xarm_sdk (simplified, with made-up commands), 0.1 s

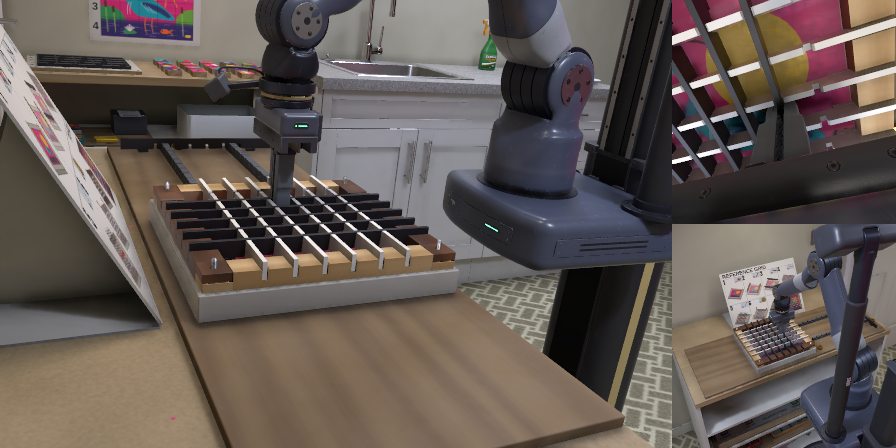R 511 88 72, 0 0 -100, 6 -100 0, 4. Base. Camera 740 858 329, -35 -87 -34, -94 34 9
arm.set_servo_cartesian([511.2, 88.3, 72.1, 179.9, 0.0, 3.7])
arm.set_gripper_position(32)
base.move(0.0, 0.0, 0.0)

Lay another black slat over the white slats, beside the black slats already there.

arm.set_servo_cartesian([511.0, 88.0, 69.5, 179.9, 0.0, 3.7])
arm.set_gripper_position(125)
base.move(0.1, 0.0, 0.0)
